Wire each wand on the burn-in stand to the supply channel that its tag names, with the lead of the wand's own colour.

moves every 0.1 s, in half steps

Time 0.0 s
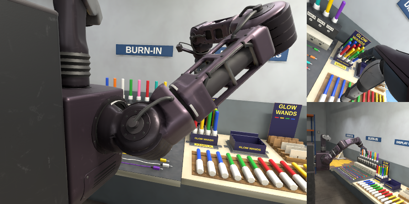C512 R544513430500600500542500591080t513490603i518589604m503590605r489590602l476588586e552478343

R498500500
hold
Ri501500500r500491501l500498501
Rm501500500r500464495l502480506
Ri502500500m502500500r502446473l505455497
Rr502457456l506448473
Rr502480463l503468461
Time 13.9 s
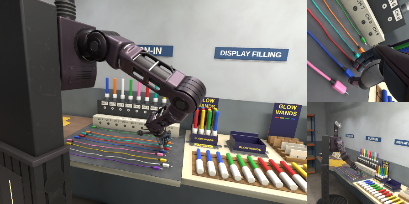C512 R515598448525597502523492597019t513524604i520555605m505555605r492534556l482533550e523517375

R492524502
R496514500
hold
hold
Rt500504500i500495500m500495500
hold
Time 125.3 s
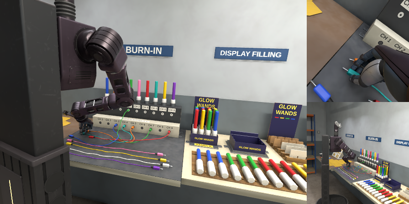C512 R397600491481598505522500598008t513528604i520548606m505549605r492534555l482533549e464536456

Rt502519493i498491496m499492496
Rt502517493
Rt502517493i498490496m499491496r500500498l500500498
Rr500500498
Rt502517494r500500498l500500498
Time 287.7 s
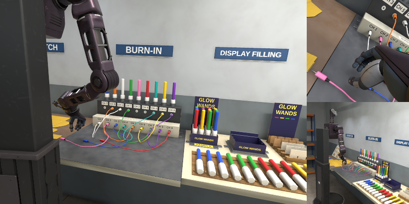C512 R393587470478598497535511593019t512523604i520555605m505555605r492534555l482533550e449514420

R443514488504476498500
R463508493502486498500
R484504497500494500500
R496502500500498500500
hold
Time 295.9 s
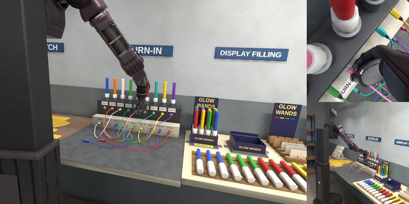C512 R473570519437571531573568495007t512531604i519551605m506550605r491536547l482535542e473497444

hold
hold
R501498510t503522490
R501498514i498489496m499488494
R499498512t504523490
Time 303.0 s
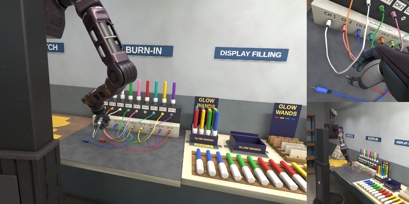C512 R427583471471596500556517581020t513523605i520556605m506555605r492534556l482533550e469506410

R449530464517470485500e466514479
R451528466517472487500e469512482
R466520475513480489500
R479514484507486491500
R487508493
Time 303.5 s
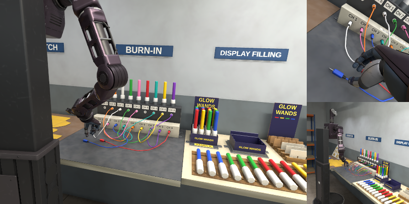C512 R417590464482598507538500593020t513523605i520556605m506555605r492534556l482533550e461509406

hold
hold
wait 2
R500500502502500500500
R500500504
R500500502500500500500
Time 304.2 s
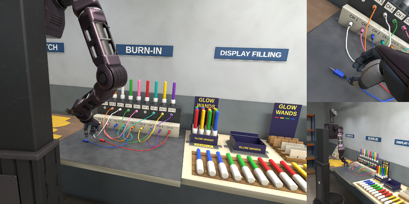C512 R417590464482598508538499593020t513523605i520556605m506555605r492534556l482533550e461509405

R498500502
hold
hold
R488512505
R479526508
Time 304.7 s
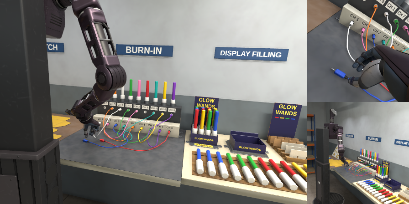C512 R416592465482598508538500593020t513523605i520556605m506555605r492534556l482533550e460509406

R473534510
R475536510
R481532508
R488524505
R496514502
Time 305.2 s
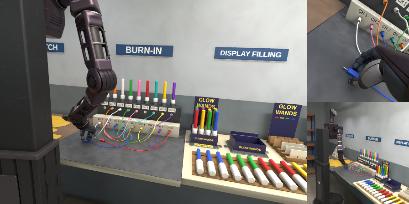C512 R411600466482598507538500593020t513523605i520556605m506555605r492534556l482533550e451513409

hold
hold
R498500500t500506499i500496500m500495500
hold
Rt500506500i500496500m500495500
Rt500504500i500495500m500495500
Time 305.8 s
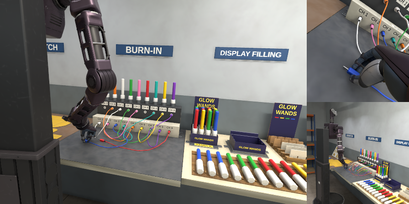C512 R411600466482598507538500593010t513528605i520552605m506551605r492534556l482533550e450513409

Rt500499500m500497500
Rt500501500i500499500m500499500
R498502500t501509497i500498499m499497498r500500499l500500499
Rt502517495i499496498m499494497r500500497l500500498
Rt502520493i499493497m499492496l501500498
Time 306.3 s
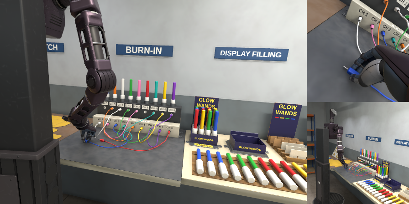C512 R411600466482598507538500593008t513529604i520550605m505549605r492534554l482533549e450513409

Rt501517493i498492497l501500498
Ri498491497m499491496r500500498l501501498
Rr500500498
Ri499491497m500491496r500500498l500500498
R500498502498500500500
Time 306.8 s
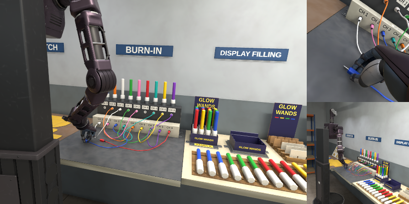C512 R411600466482598507538500593007t513530604i519550605m505549605r492534551l482534546e450513409

R500480502494504504500r500500498l500500498
R498460506491508509500
R499452514485514513500e535490507
R502452524479520518500t501517494r500501498l500501498e536490519
R502458532477522520500
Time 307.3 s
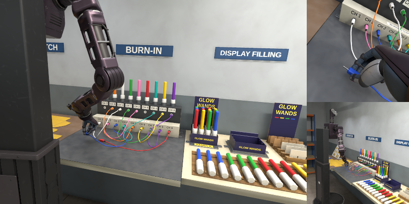C512 R411589470472596498548516586007t513530604i520550605m506549605r492534548l482534544e457511411

R503468536477520520500
R503474538477520520500
R503476540477522520500r499501499
R503478542477522520500
R503478540475522520500
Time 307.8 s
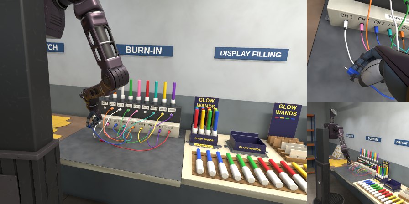C512 R412582479453587486558542570007t513530604i520550605m506549605r491535547l482535543e460510420

R503480540477522520500
R503480540477522520500
R501478542479524520500
R501478542481526519500e499494538
R503478544481528518500
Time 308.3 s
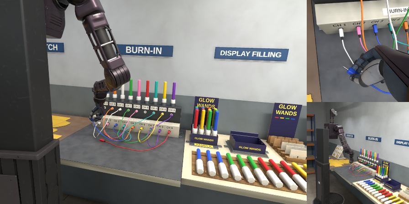C512 R412576490434573483561565546007t513530604i520550605m506549605r491536547l482535543e460509430

R504480546483528515500
R502482548487530511500
R502482548489534509500
R502482548492536505500
R502484550496536500500
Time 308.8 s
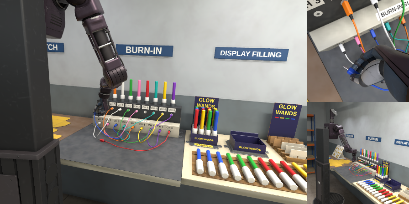C512 R413571502425566495564574522007t513530604i520550605m506549605r491536547l482535543e456508438

R502486548502536496500
R500488546503538492500
R498490548503538492500
R500492550503536492500
R502498552503530492500
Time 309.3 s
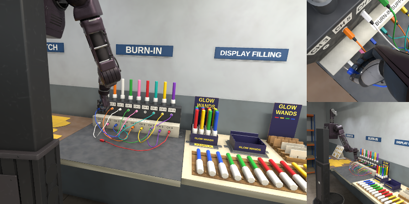C512 R414569518432570523572570498007t513530604i520550605m506549605r491536547l482535543e448509444

R504502554503526492500
R506506550504518494500e479486542
R505508542502512496500e489482541
R504506524e496486526
hold
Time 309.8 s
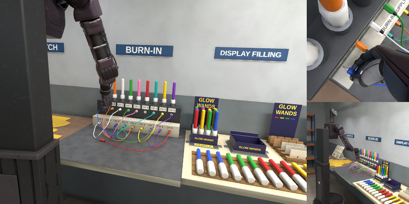C512 R416571528438572532573567490007t513530604i520550605m506549605r491536547l482535543e443505454

hold
R498498498
Rr500501500
R498498504500504500500t502520492i498490496m499489495
R499500508500510498500
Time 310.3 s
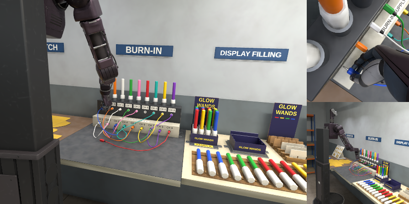C512 R416570529439572533573567488007t513530604i519550605m506549605r491536547l482535543e443505454

R501500512t502521492e499490518
R501498514500504498500t502521491e506486522
R503498510
hold
hold
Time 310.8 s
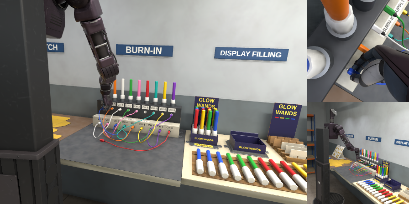C512 R417570531441573535574566486006t512530604i519550605m506549605r491536547l482535543e443503457

R499498510
R501498514t503522490i499489496m498488494
R501498512500500500500t504523490
Ri499488495
R498498506
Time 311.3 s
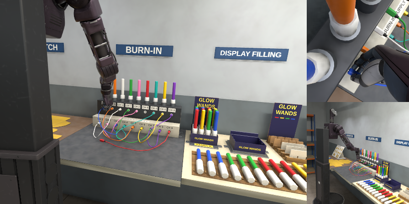C512 R417571533441573534574566486006t511530604i520549605m504549605r491536547l482535543e442502459

hold
Rt504518493i498492497m501490495
R498498502t501506498i499497499m500497499
R498500500t500499500i500501500m500501500
R498500498t500497500i501503500m499503500
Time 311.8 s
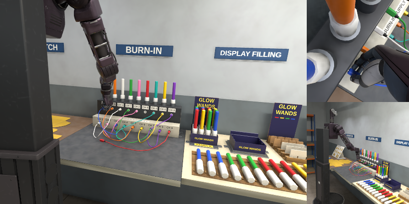C512 R417571533441573535574566486009t511528604i519551605m504550606r491536547l482535543e442502459

R498500494498500500500t500496500i500504500m499504500
R495504488496500502500i500503500
R493506483496502502500t500498500i500501500m500503500
R493504485m500503500
Rt501499500m501501500r500500501l500499502
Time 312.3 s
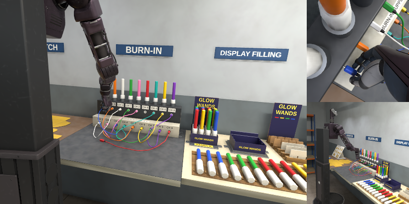C512 R416571530440573534573567483016t511525604i520554605m503554605r491536547l482535543e443503457

Rm502501500r500498505l500498504
Rt502505500i500496500m502496500r500498508l501498507
Rt501504500m501495500r500498507
Rt501504500i500496500m500495500
Rt500504500i500495500m500495500
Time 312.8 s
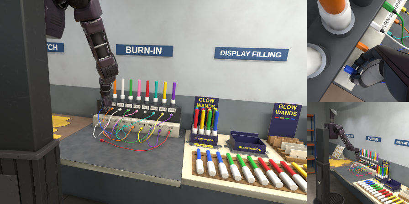C512 R416571530440573533573567483010t512528604i520551605m505550605r491534555l482532550e443503457

Rt500499500i500501500m500495500
Ri500501500m500495500
Rt501511496i499494498m500495497r500500499
Rt504531486i497484494m499488492r500500498l500500498
Rt505534483i497483493m499487491r500500497
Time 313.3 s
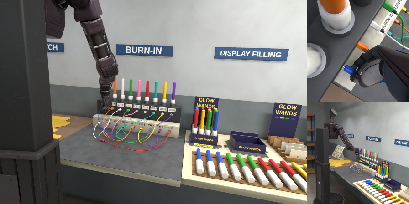C512 R416571530440573533573567484005t512530604i520549605m505547605r491534554l482532549e443503457

Rt505534482i497482492m499485491l501500498
Rt506535479i496480491m500483490r500500498l501501498
R498496504t506536478i497479490m500482489r500500498
R499494510t508540473i499477488m499480487r500500498l500500498
R497492518t508542471i495475487m499478486r500500498l500500498
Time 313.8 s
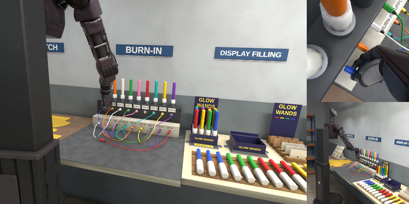C512 R416571530441573533573566483004t512531604i520549606m505547605r492534551l482533546e442503458

R498492522t509544466i494473485m499476484r500500498
R496490528t510545465m498476483r500500498l500500498
R497490532i494472484m498475483r500501498l500501498
R497490532t510544465
hold
